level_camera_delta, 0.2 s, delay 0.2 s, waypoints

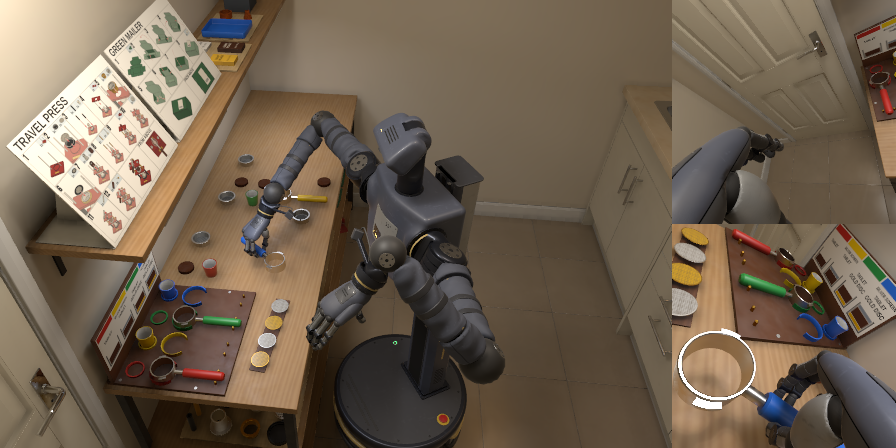R -285 1368 1407, 1 100 0, -71 1 -71, 21, tips 15 27 124, 24 63 125, 6 63 125, -10 42 56, -22 42 51. L -6 955 745, 0 100 0, 92 0 40, 96, tips 15 12 123, 21 -106 124, 4 -106 125, -13 -107 122, -28 -104 102. Base. Camera 1440, -1 66 75, 100 1 0

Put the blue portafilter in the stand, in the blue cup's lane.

R478497469500552501486t502520494i499490497m499489496r500499501l500500500 L500500500
